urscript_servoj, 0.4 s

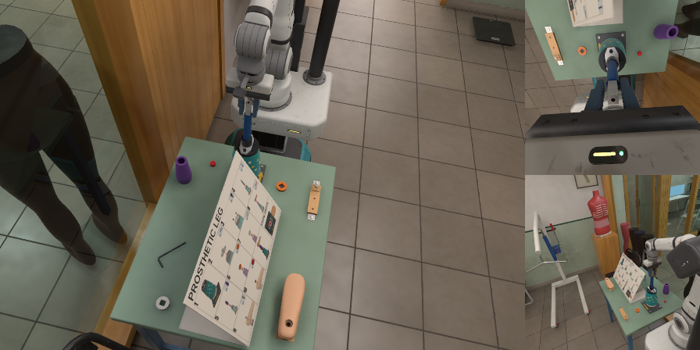R joints 3 -11 122 -1 69 -2, 381 -19 327, 0 -1 -100, -1 -100 1, 26. Torso joints 377. Base. Camera 1109 108 1105, -56 -5 -82, -19 98 6
servoj([0.0536, -0.1874, 2.1238, -0.0090, 1.2067, -0.0364])
rq_move(195)
set_torso([0.377])
set_base([0.000, 0.000, 0.0000])

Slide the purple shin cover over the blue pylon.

servoj([0.0518, -0.1914, 2.1053, -0.0115, 1.2314, -0.0342])
